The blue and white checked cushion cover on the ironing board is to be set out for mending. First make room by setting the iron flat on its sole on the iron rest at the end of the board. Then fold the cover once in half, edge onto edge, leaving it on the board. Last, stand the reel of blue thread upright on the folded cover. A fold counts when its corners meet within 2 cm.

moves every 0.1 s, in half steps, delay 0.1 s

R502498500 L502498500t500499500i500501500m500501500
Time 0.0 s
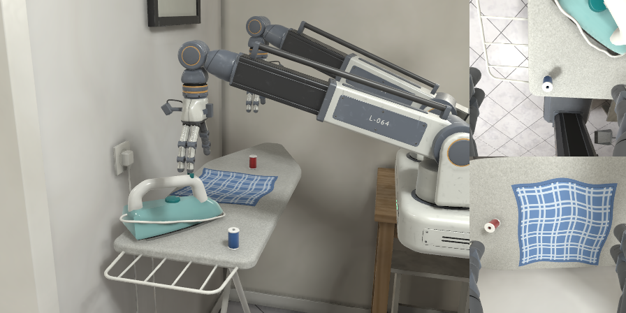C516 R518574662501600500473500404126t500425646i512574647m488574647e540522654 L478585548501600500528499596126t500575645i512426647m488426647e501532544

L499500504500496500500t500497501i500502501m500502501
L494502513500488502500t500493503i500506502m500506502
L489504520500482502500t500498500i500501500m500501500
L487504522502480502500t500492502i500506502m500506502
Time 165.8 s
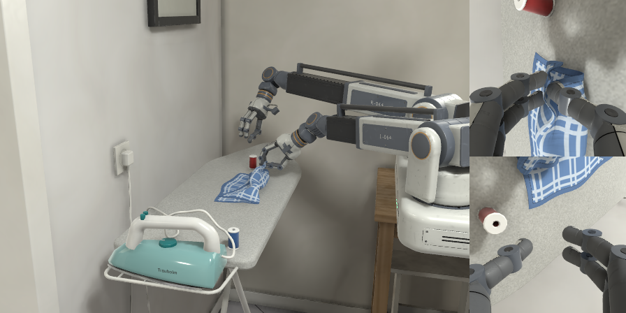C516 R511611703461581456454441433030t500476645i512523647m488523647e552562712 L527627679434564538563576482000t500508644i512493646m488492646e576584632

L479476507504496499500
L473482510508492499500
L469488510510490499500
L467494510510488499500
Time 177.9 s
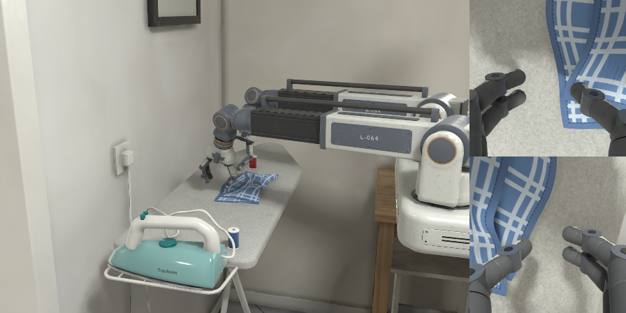C516 R496630675466590474406465499030t500475646i512523647m488523647e537573677 L487632638487591538590527465045t500532646i512470647m488470647e515575599

R477512453 L502508498
R482516458 L502508498
R490518471 L502508498
R496518486 L502508500
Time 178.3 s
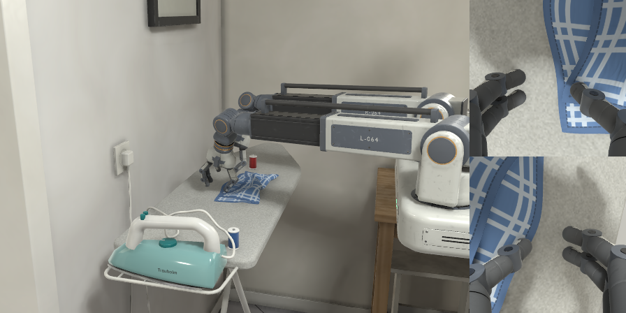C516 R491633666466589470407464499030t500475646i512523647m488523647e534577672 L487634638487591538590527465045t500532646i512470647m488470647e515577599

R501518496 L502510500
R502518498 L502508500
R502510500 L502504498
hold
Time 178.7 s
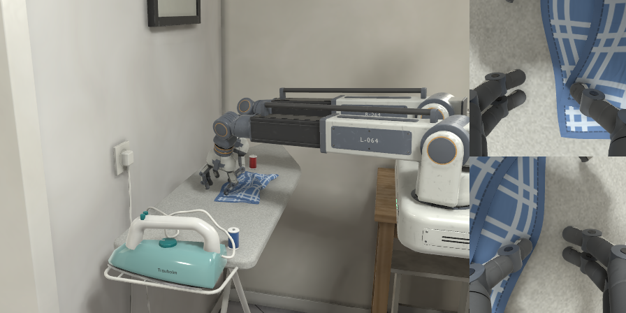C516 R491637665466589470407464499029t500476646i512523647m488523647e534580671 L487636638487591538590527465044t500531646i512470647m488470647e515578599

Rt500499500 Lt500501500
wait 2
L497500492
L496500486t500502500
Rt500498501 L494500483
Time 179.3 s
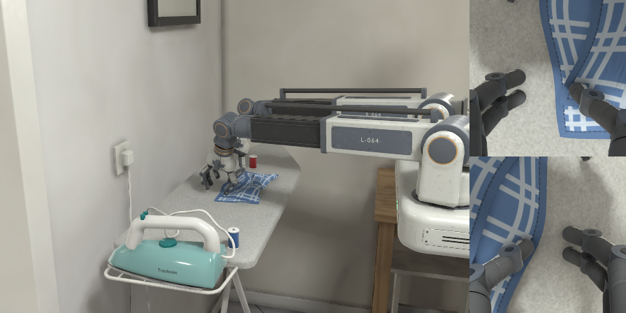C516 R491637665466589470407464499029t500477645i512523647m488523647e534580671 L487636637487591539590527465044t500531645i512470647m488470647e515578599

L494500483
Rt500497501 L493500481
L493500481t500502500
L493498481
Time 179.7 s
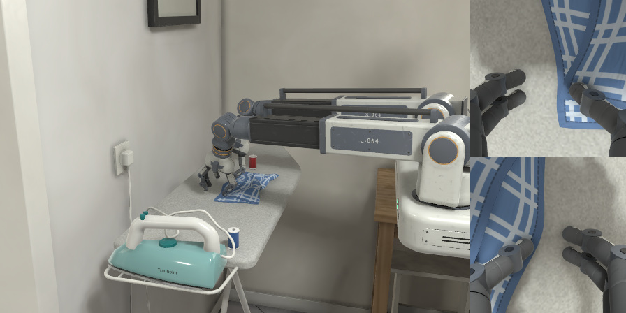C516 R491637665466589470407464499029t500477645i512523647m488523647e534580671 L486636634487591539590527465044t500531645i512470647m488470647e514578595

L494498483
Rt500497501 L496498482
L496500482t500501501
hold
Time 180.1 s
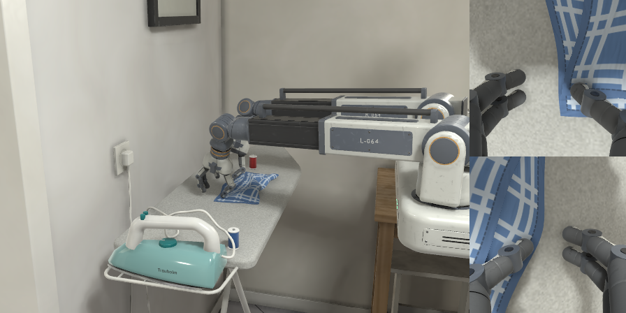C516 R491637665466589470407464499029t500477645i512523647m488523647e534580671 L484636630487591539590527465045t500532645i512470647m488470647e513578592

hold
L500500498
Rt500496501
L500498498
L500492498
Rt500496502 L500484500
